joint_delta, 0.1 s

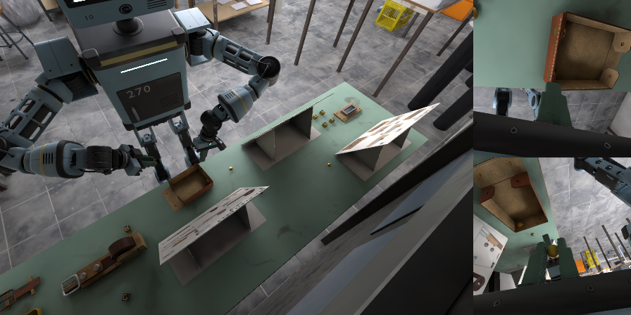R joints 80 57 -75 122 105 -63 -37, 352 -122 1020, -13 63 -76, -99 -11 9, 17. L joints 95 38 -111 122 65 -52 -84, 359 81 898, 10 -33 -94, 8 -94 34, 0. Torso joints 499. Base. Camera 928 -102 1795, -46 30 -83, 50 86 3

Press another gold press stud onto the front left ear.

R469441472471434535521483 L486515497479556540439500 B500500500
